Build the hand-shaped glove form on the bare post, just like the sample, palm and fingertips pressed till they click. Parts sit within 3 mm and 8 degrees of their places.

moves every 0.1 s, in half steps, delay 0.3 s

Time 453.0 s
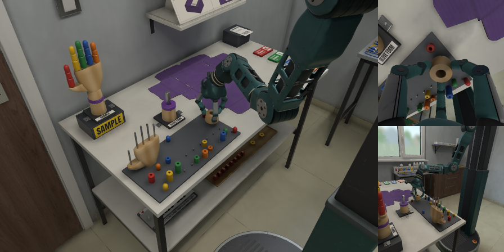C541 R523679478500600500592500460046t500468652i527516652m473516652e559618408

R418426519498490499500
R409440522500490500500
R401450521500490500500
R401460521499492502500
R404470521499492502500
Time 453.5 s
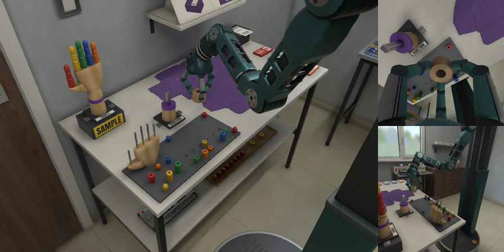C541 R508656481500600500594500466046t500468652i527516652m473516652e552613417

R421484519502494501500
R447500512502496501500
R472508506
hold
hold
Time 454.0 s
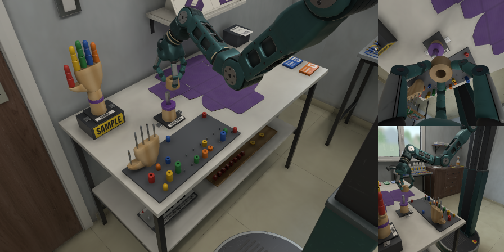C541 R484647487500600500596500473046t500468652i527516652m473516652e537603429

hold
hold
R500512500
R500526500
R500534500
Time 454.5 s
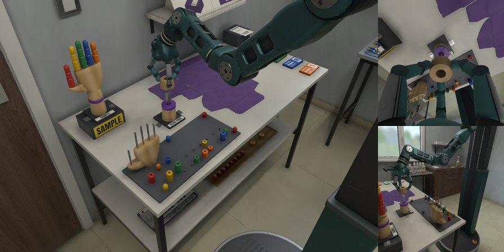C541 R481648488500600500597500474046t500468652i527516652m473516652e535601430

R500536500
R501544498
R502554497
R501558498
R500554500
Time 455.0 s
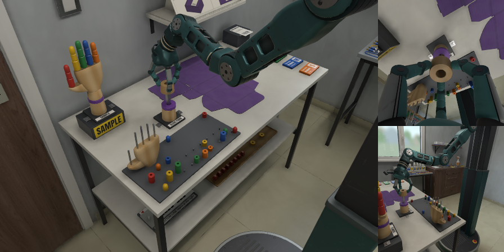C541 R481654488500600500597500474046t500468652i527516652m473516652e535602429

R499538502
R500522500
R500508500
Rm520488491
hold
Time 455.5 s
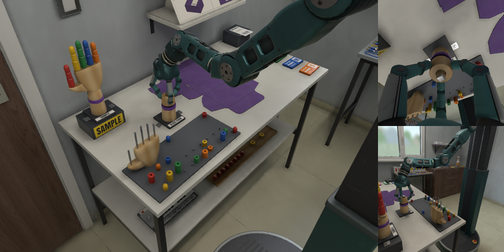C541 R481667487500600500597500474046t500468652i527516652m473516652e535602429

hold
Rt500513495i485491494m515490494
R500498500t500504499i495497499m505497499
R500496500t500499500i501500500m499500500
R500492500t500499500
R501476498t500498500i501501500m499501500
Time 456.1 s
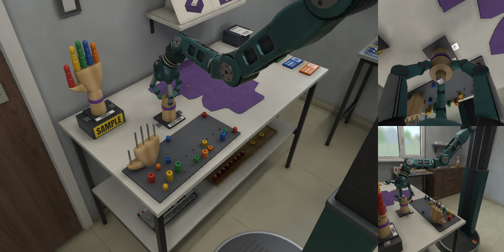C541 R481668488500600500597500474046t500468652i527516652m472516652e535602429

R501456493500498500500t500498500i502501500m498501500
R497434475500492500500t500495500i505503500m495503500
R495422452500488500500t500493500i506504500m494504500
R488430429498482499500
R480446413498476499500
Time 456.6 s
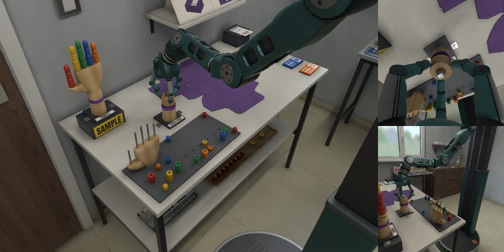C541 R481664487500600500597500474052t500465653i530517652m470517653e536603428

R472462404498474499500
R469474401498472499500
R466482399498472499500
R464488400500470500500
R463490399500470500500
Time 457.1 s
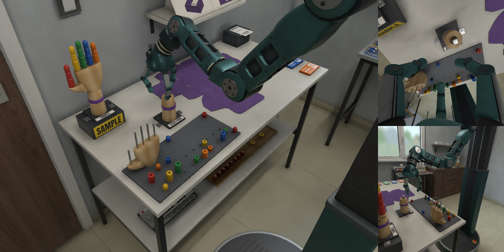C541 R477648469500600500600500491066t500458653i536521653m464521653e536608419

R463492402498472499500
R465496409498474499500
R469500420497476500500
R478506441499482502500
R486510463499490502500
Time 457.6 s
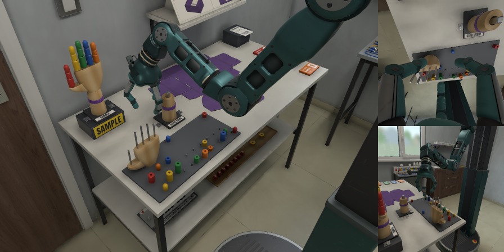C541 R468644443500600501599500516066t500458653i536521653m464521653e534611409

R494508485
hold
R500500500
hold
R500504500
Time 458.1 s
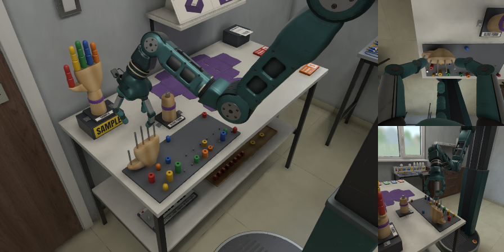C541 R463646430500600500596500530066t500458653i536521653m464521653e533612404

R500522500
R501544498
R501566498
R500576500
R500584500
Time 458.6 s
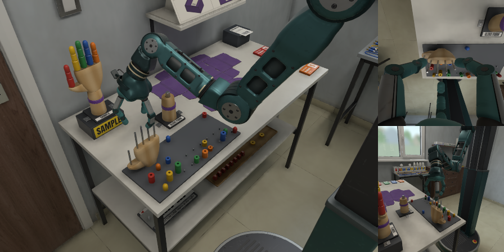C541 R463647430500600500596500529066t500458653i536521653m464521653e533612404

R500580500
R500562500
R500540500
R500518500
hold
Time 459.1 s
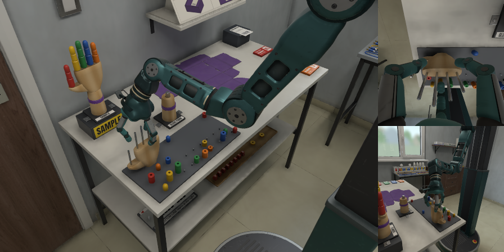C541 R463666430500600500596500529066t500458653i536521653m464521653e536614402

hold
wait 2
Rt500505500i496497500m505497500
hold
Rt500505500i495497500m505497500
Rt500505500i495497500m501500500
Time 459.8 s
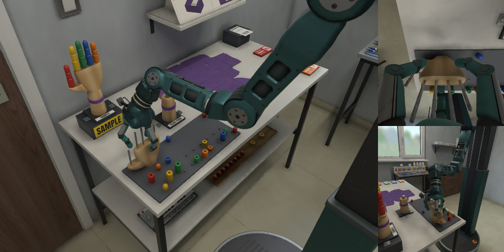C541 R463672430500600500596500529066t500458653i536521653m464521653e537614402

Rt500505500i496497500
Rt500505500i496497500
Rt500505500i496497500
Rt500505500i496497500
Rt500505500i496497500
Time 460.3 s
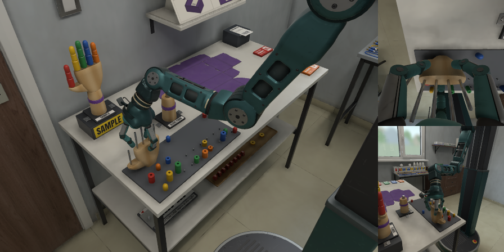C541 R463672430500600500596500529051t500467653i528516653m468519653e537614402

Rt500505500i496497500
Rt500505500i496497500
Rt500505500i495497500
Rt500505500i495497500
Rt500505500i495497500
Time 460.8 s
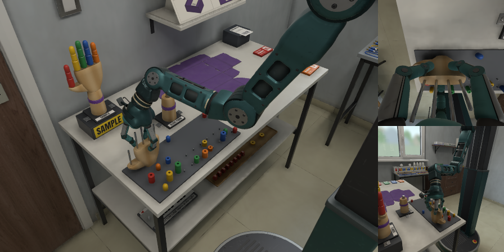C541 R463672430500600500596500529041t500475653i522513653m468519653e537614402

Rt500505500i495497500
Rt500505500i495497500
Rt500505500i495497500
Rt500505500i495497500
Rt500505500i495497500
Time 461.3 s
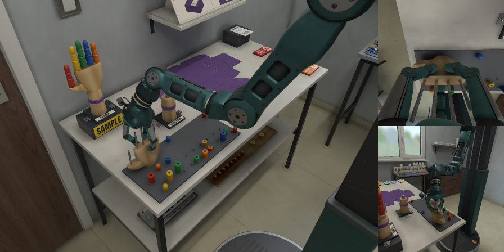C541 R463672430500600500596500529031t500483653i515509653m468519653e537614402

Rt500505500i495497500
Rt500505500i495497500
Rt500506499i499499499
Rt500508495i489494492m512493496
Rt500515490i479488484m523486491
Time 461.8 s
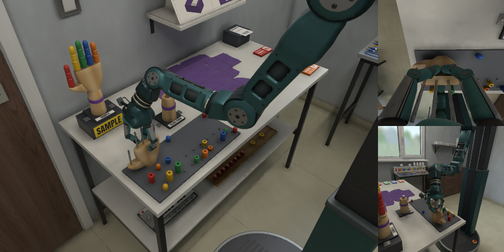C541 R463672430500600500596500529021t500491653i508505653m467519653e537614402

Rt500518488i476486481m527484488
Rt500516489i478487483m525486489
Rt500516490
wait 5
R502496501
hold
R500498500
hold
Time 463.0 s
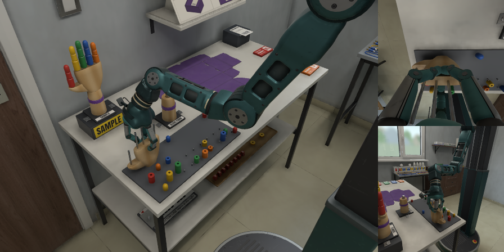C541 R463672430500600500596500529015t500494651i506503651m469518652e537614402

R500496500
R502476501
R502452501
R501422506
R503398512t500517489i477487482m526485488
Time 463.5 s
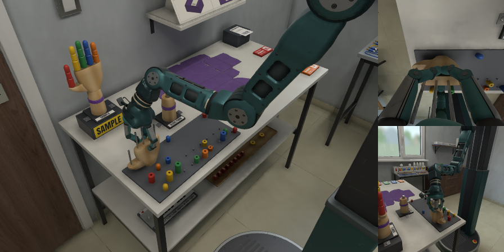C541 R463671430500600500596500529015t500494651i506503651m469518652e537614402

R505390522t500519487i474485479m529483486
R506392531t500522486i472484476m532481484
R509400543t500522484i471483474m533481482
R512406556
R518416571
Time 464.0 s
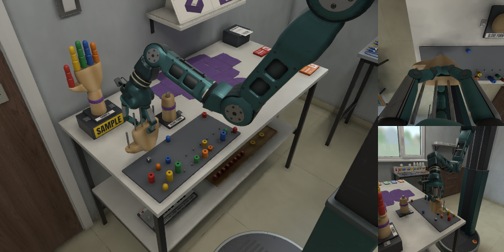C541 R463652432499600500596501529015t500494651i506503651m469518652e535613404

R521426580t500522485
R523442590500502497500
R523456597
R524472601500502500500
R526488605
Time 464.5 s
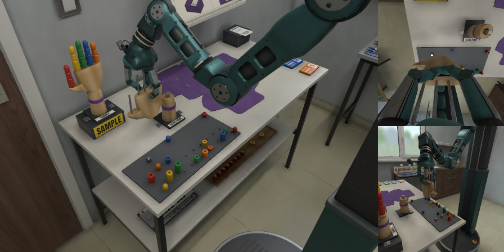C541 R467629447499600500596501529015t500494651i506503651m469518652e528605416

R526506605
R526518602
R522532591
R519540576
R511540550
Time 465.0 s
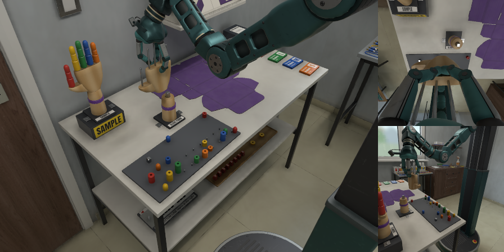C541 R473623473500600500596500528015t500494651i506503651m469518652e528595432

R506532525
R502516507
hold
hold
R500500500500502500500
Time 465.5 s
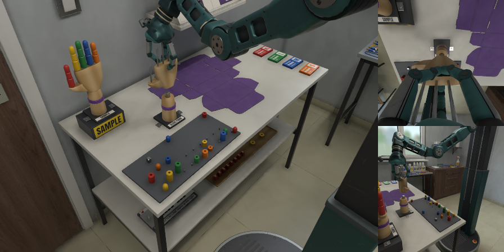C541 R477633490500600499596500528015t500494651i506503651m470518652e530588441

R500500500
hold
R498498499
R497506498501500498500
R497514498501502496500
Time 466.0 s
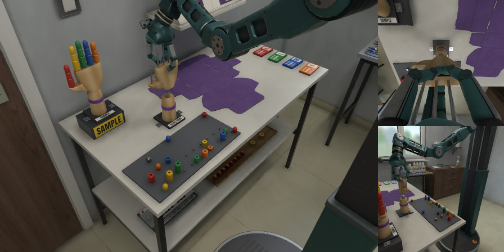C541 R478634490500600500596500527015t500494651i506503651m470518652e530589441

R497522498
R498522499
R500522500
R501522498
R500520500
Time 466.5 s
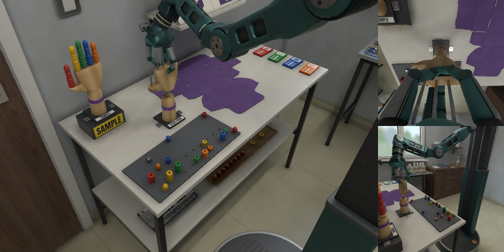C541 R477636490502600500596498526015t500494651i506503651m470518652e529589440

R501518498
R500510500
hold
hold
hold
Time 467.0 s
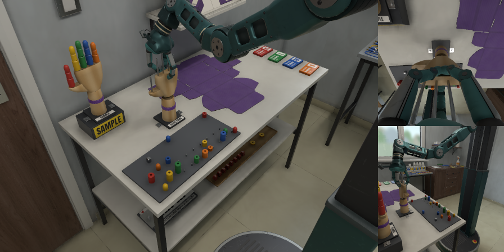C541 R477642490502600500596498526015t500494651i506503651m470518652e530589440

R500508500
R500520500
R501528498
R500526500
R501530498m533481483
R501534498
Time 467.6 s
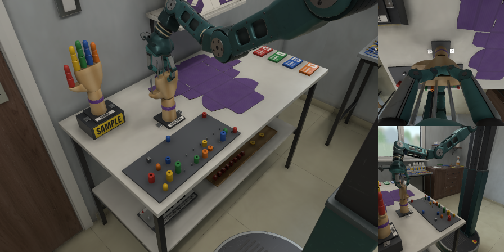C541 R477645490502600500596498526015t500494651i506503651m470518652e530590440

R500536500
hold
hold
hold
R500520500t500517488i476486479m530483486
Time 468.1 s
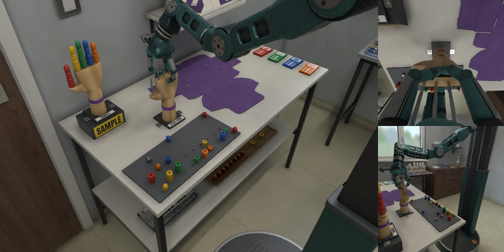C541 R477646490501600501596499526014t500495650i505503651m469518651e529589440

R500508500t500496498i496498494m517490495
R500504500500500500500t500473502i521512501m501500501
Rt500465503i530518502m495503502
R499500502t500469502i533519502m494504501
R498494499t500486500i517510501m495503501
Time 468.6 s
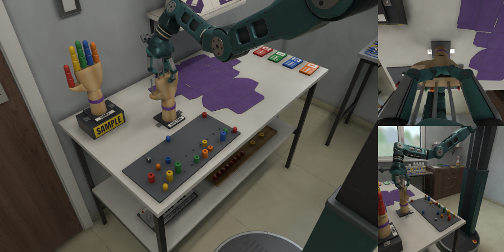C541 R477646490502600500596498527018t500491649i506504650m469518651e529589440

R498480499t500497500i505503500m498501500
R500464500
R500444500
R501434498
R501442498
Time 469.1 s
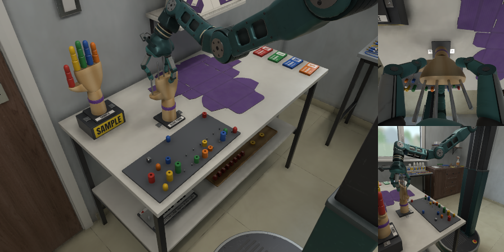C541 R477644490501600501596498527068t500458652i537521652m463521653e530590440

R500462500
R500482500
R500496500
hold
hold
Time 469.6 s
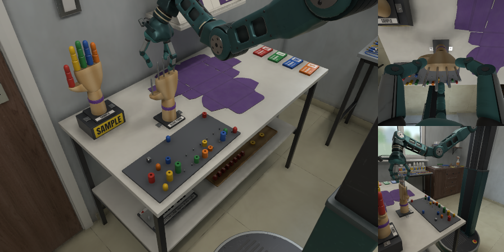C541 R477631490501600501596499527067t500458653i537521652m463521653e529588441

hold
hold
hold
R500502500
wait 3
R500496500
R500482500e500482500
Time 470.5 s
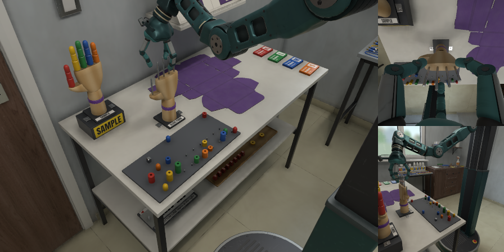C541 R477631490502600501596498527067t500458653i537521652m463521653e529588441

R500464500e500464500
R500454500e500454500
R501460498e500458500
R500472500e500468500
R500488500
hold
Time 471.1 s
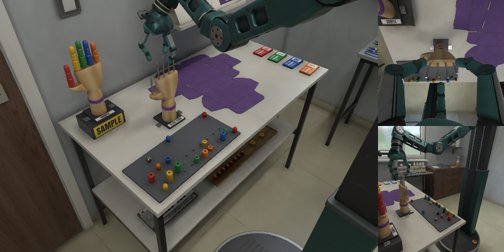C541 R477624490502600501596498527067t500458653i537521652m463521653e529582441

hold
hold
R499478489t500501500m501499500
R498462470t500507500i494497500m506497500
R493464435t500512500i490494500m510494500
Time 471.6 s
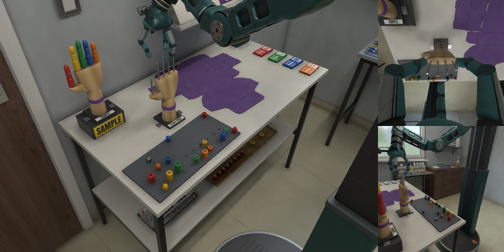C541 R477621490502600500596498527067t500458653i537521652m463521653e529578441

R491484406500498500500t500512500i490494500m511494500
R487510390t500511500i490494500m511494500
R486530392t500505500i496498500m505497500
R487548398t500504500i496498500m505497500
R489558404497498500500t500503499i497498499m504498499
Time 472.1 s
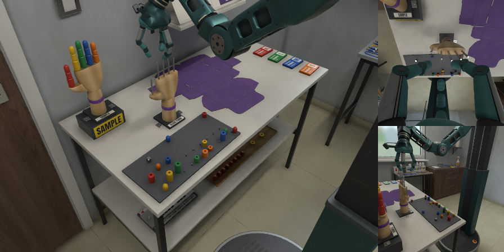C541 R476616476501600501596499527044t500471653i527516652m473515653e529584434

R491566409t500512495i486492494m514492493
R490570410499498502500t500501500i499500500m501499500
R490572410t500497502i502501502m497502502
R493572410
R493570410500498500500
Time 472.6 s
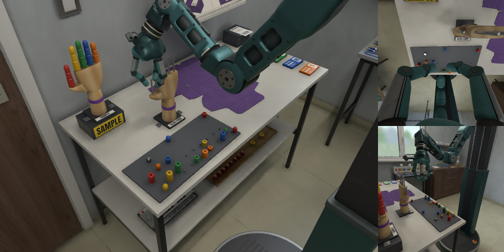C541 R472629450501600500596499528019t500482650i516509650m485508649e532598416

R495572409t500499500
R496572412499498502500
R497576413
R499580420
R502586427
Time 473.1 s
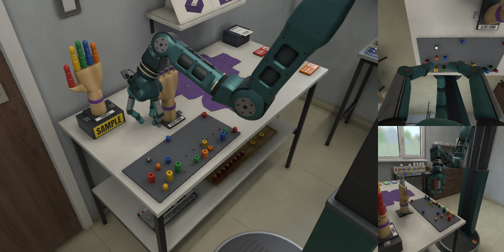C541 R471648427501600501596499530030t500476653i521512653m480512653e541606400

R502588440499498502500
R502586456
R501568473
R502546488
R500522497
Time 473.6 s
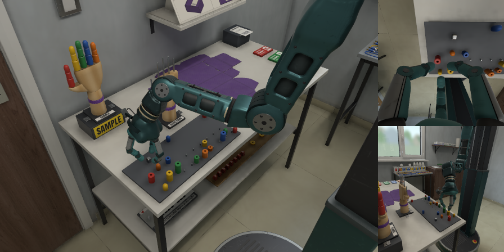C541 R470669408501600500595499531030t500476653i521512653m480512653e548610391

hold
hold
hold
hold
R500516500
R501532498
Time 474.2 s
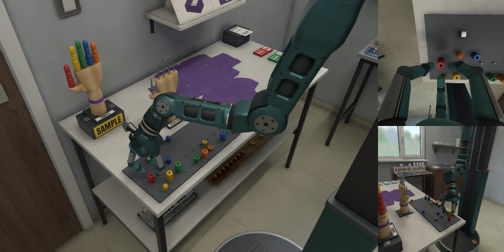C541 R471678406500600500595500531030t500476653i521512653m480512653e549610390

R501538498
R500530500
R500516500
R500506500502500501500
R500500500
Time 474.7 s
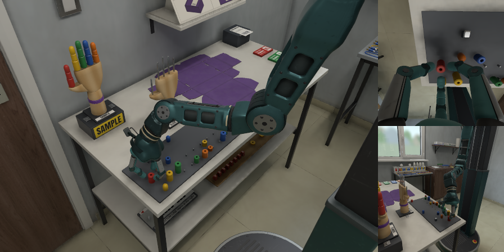C541 R471683406500600500595500531030t500476653i521512653m480512653e548610391

hold
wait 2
Rt500505500i495497500m505497500
hold
Rt500505500i495497500m505497500
Rt500502499i498499499m502499499
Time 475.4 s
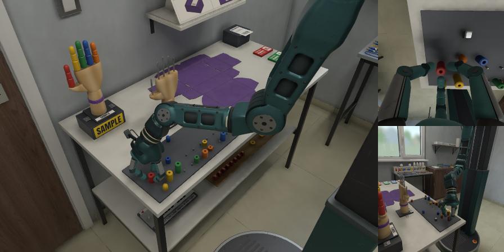C541 R471685406500600500595500531030t500476653i521512653m480512653e548609390

Rt500506497i493496496m507496496
Rt500502499i498499499m502499499
Rt500506498i492496497m508496497
Rt500510496i487492493m513492493
Rt500512494i484491491m516491491
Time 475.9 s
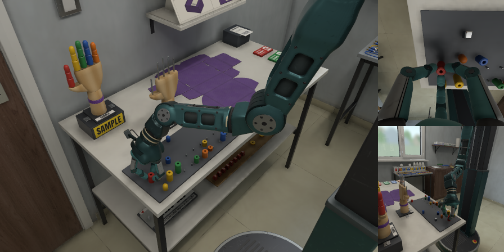C541 R471685406500600500595500531018t500482652i515509652m485508652e548609390

hold
R498490509t500511495i484491491
R497472526500496500500
R497450549500494500500
R496434569500492500500
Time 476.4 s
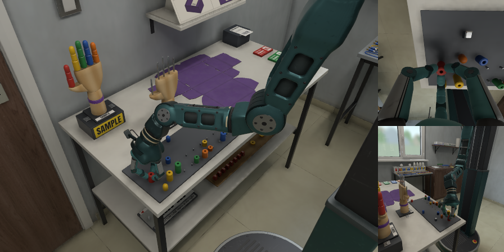C541 R471685406500600500595500531015t500484651i514508652m487508651e548609390

R495424583500490500500
R496420586500488500500
R497420587501488498500
R496420586500488497500
R496420586500488497500
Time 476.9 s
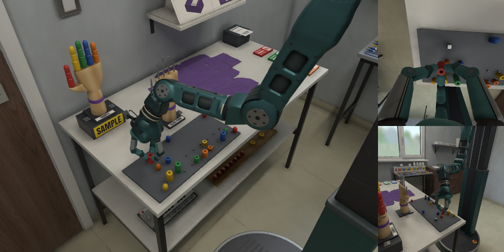C541 R470672419499600500593501536015t500484651i514508652m487508651e545608395

R496420586500490500500
R497424587500490500500
R497422587500488500500
R497422587501488498500
R496422586501488498500
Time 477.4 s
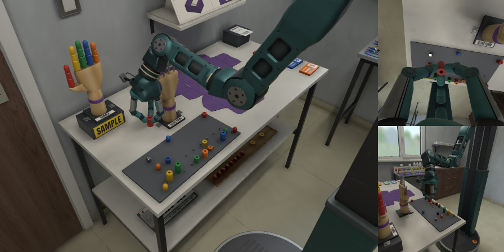C541 R469651441500600500589500545015t500484651i514508652m487508651e536602408

R496426586498490499500
R495430583500490500500
R498446570500490500500
R499468550
R500488528500496500500
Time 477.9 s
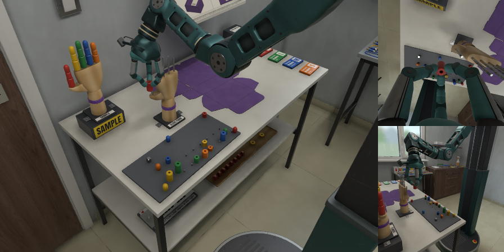C541 R468632463500600500584500554015t500484651i514508652m487508651e527589426

R498496512
Rm515493492
hold
hold
R501514498
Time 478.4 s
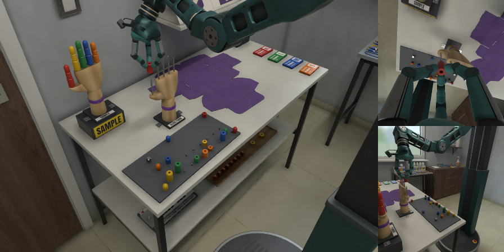C541 R468624475500600500581500559015t500484651i514508652m487508651e524579436

R501526498m515493492
R500534497m515493492
R498538499m515493492
R501550498m515493492
R503562500m515493492
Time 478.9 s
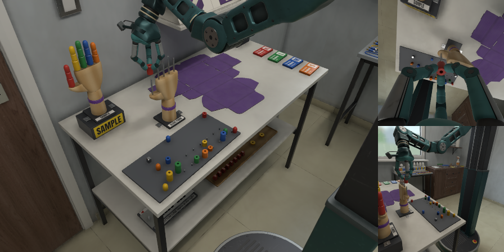C541 R468626475500600500581500559015t500484651i514508652m487508651e524580435

R500568500m515493492
R500566500m515493492
R498548499m515493492
R500526500m515493492
R499508502m515493492
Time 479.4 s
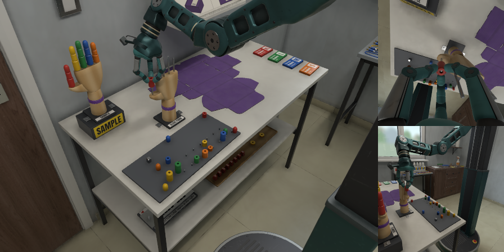C541 R468640474500600500581500559015t500484651i514508652m487508651e525581434

Rm515493492
R498500499m515493492
Rm515493492
Rt500508496i488493493m512495494
R500498500t500503499i496497498m504498498
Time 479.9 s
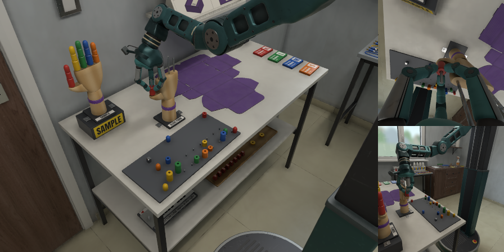C541 R468647474500600500581500559015t500484651i514508652m487508651e524581435

Rt500499500i501500500m499500500
R498496499t500499500
R498492499t500498500i501501500m499501500
R498474499t500498500i502501500m498501500
R500450497t500496500i503502500m497502500
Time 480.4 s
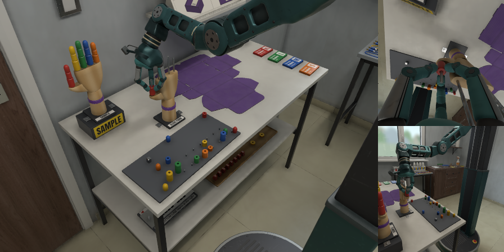C541 R468647474500600500581500559018t500483652i516509652m485508652e525581434

R498422486500502500500m497502500
R500404472t500497500m497502500
R500400454500502500500t500498500i502501500
R503408441498504499500m498501500
R511432422t500499500
